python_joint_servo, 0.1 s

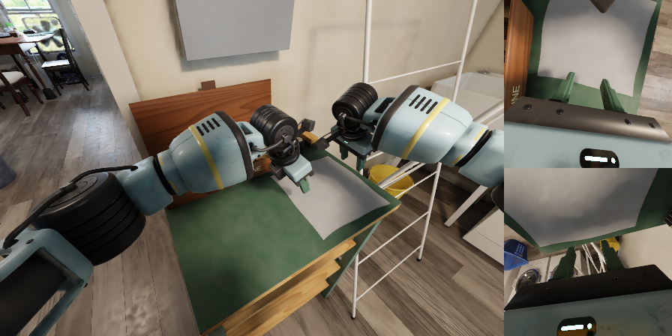R joints 119 36 -85 72 -117 97 -79, 666 -342 76, 17 -37 -91, 92 39 2, 48. L joints 112 -5 -75 63 -106 72 -1, 593 -159 74, 19 -42 -89, -92 -40 -1, 48. Torso joints 333. Base. Head -4 40. Camera 223 -8 443, 76 -6 -65, -8 -100 0
right.servo_j([2.085, 0.620, -1.485, 1.253, -2.040, 1.690, -1.375])
right.gripper.move(0.048)
left.servo_j([1.962, -0.088, -1.311, 1.105, -1.850, 1.260, -0.019])
left.gripper.move(0.048)
torso.move(0.333)
base.move(0.000, 0.000, 0.000)
head.move(-0.076, 0.701)

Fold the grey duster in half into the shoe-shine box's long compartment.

right.servo_j([2.083, 0.631, -1.493, 1.252, -2.052, 1.685, -1.382])
left.servo_j([1.958, -0.114, -1.308, 1.067, -1.849, 1.243, -0.034])
